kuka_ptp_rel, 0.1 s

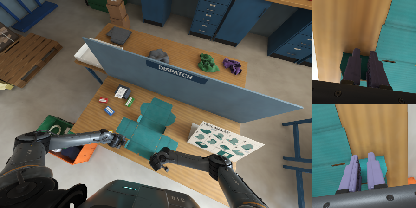R joints 23 16 -100 89 -46 -61 67, 109 -10 872, 0 0 -100, -97 25 0, 16. L joints 23 56 -91 100 -29 -40 5, 188 289 871, 0 0 -100, 97 -25 0, 16. Torso joints 706. Base. Head 10 69. Camera 215 10 1813, 36 6 -93, 18 -98 0

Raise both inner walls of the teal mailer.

R: PTP_REL {A1 1.81, A2 3.74, A3 -1.59, A4 2.40, A5 1.86, A6 1.70, A7 -1.06}
L: PTP_REL {A1 1.46, A2 0.62, A3 0.88, A4 -2.38, A5 -1.58, A6 3.11, A7 -0.77}
